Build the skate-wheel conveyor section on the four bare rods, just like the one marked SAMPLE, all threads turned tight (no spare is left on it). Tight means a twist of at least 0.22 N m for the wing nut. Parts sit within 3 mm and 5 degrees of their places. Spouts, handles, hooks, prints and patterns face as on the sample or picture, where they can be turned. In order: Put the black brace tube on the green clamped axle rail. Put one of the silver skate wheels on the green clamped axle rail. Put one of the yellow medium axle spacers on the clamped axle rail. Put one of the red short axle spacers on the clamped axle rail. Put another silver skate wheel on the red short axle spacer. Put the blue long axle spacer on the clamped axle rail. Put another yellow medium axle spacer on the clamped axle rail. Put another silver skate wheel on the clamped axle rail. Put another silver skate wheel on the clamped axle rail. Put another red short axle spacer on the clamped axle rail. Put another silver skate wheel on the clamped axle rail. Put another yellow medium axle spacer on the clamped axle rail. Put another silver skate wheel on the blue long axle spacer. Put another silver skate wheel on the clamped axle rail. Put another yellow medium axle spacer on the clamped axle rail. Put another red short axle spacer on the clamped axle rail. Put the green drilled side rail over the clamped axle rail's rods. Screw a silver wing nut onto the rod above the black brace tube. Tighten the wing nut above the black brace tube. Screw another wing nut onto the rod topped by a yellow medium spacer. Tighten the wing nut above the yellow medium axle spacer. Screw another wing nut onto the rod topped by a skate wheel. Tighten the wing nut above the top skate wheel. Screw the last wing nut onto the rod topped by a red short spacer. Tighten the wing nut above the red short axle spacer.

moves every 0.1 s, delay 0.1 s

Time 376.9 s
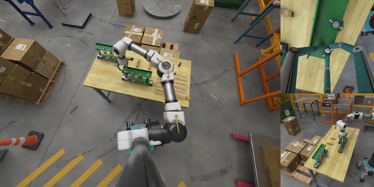C569 R461714395500600500446500416022t500483700i518502699m485509700e537642349

hold
hold
Ri495512500
Ri495513500m500498499
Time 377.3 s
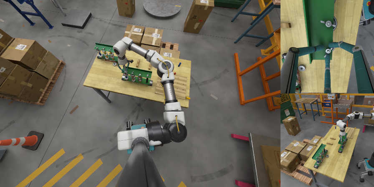C569 R460714395500600500432500427023t500483700i518500699m485510700e537642349

R494499497500503500500t500503500i492511501m500498500
R493499496500518500500t500506498i490506499m506495498
R492499495500533500500t500512496i482501496m514491495
R492499496500532500500t500499500i496505500m502498500
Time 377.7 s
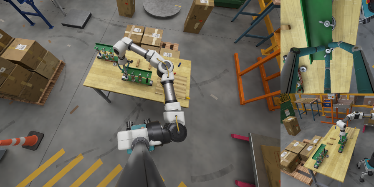C569 R460714394500600500426500433019t500487699i518497699m487509699e536642349

R493498497500522501500i496510502m500498501
Rt500495502i495515502
Ri494518502m499497500
Rt500501500i493520502m499496500
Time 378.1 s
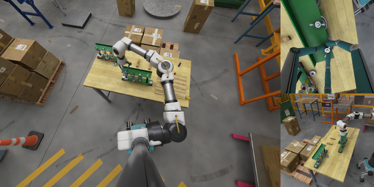C569 R459714394500600500412500453021t500485700i519491698m488509700e535642349

Rt500501500i493522502m498496500
Ri492524502
Ri491526501m499495500
R494499498i491527501
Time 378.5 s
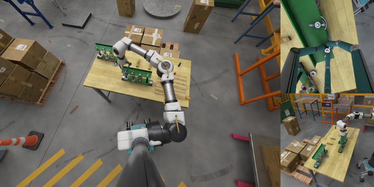C569 R459714394500600500412500453020t500486700i518493699m488509700e535642349

Ri490528500m499495499
R493499498500505500500i490529500
R493499498500520500500i489529500m500494499
R492499498501531500500i488530500
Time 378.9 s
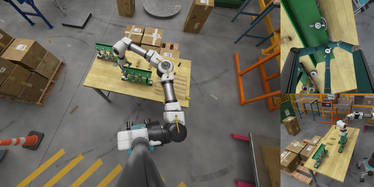C569 R459714394500600500411500455020t500486700i518497699m487509700e535642349

R492499499501528501500i487531500m500493499
R492499499i487534500
R493499499500508501500m500491498
Ri487538501m500490499
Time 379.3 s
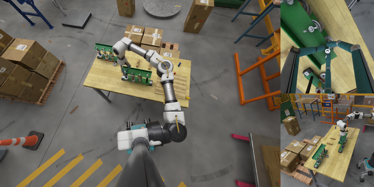C569 R459714394500600500402501478021t500486700i518493698m487511700e535642350

Rm499489499
Ri488539501
R493498500501502500500i489539501m500488498
R492499501501507500500m500487498
R492498501501511501500i490540501m500486498
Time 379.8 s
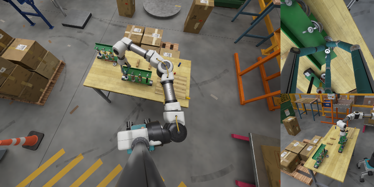C569 R459714394500600500402500481021t500486700i517493698m487511700e535642349

R492499501500510501500
R498499501500507500500i499499499
Rt500505498i502484500
Rt500506498i502483500m498495499
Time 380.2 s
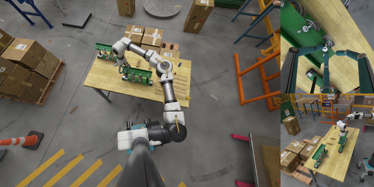C569 R458714394500600500400500490028t500481701i508529699m489503699e535642349

Rt500507498i503486500m497496499
Rt500507498
R500499500501499500500t500504498i504497500m494498500
R499499500501495500500m493498500
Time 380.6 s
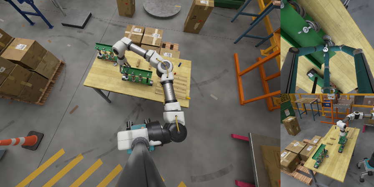C569 R459714394500600500400500492017t500483700i512509700m489505699e537642349

R498497499501493500500m493498500
R498494500500493500500t500503499i501500500m493498501
R498490500m494499501
R500484500
